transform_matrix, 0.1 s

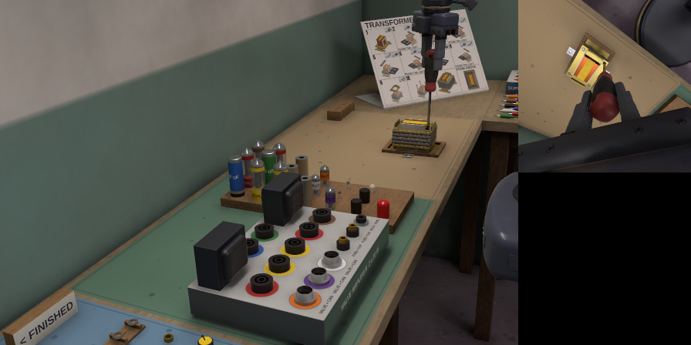R 367 -411 1032, 2 2 -100, -77 64 -1, 32. Base. Camera 98 1006 1329, 44 -82 -37, -89 -45 -7
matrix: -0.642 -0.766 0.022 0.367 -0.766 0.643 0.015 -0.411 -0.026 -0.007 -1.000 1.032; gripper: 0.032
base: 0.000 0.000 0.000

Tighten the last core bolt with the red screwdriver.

matrix: -0.833 -0.552 0.025 0.366 -0.552 0.834 0.009 -0.411 -0.025 -0.006 -1.000 1.031; gripper: 0.023
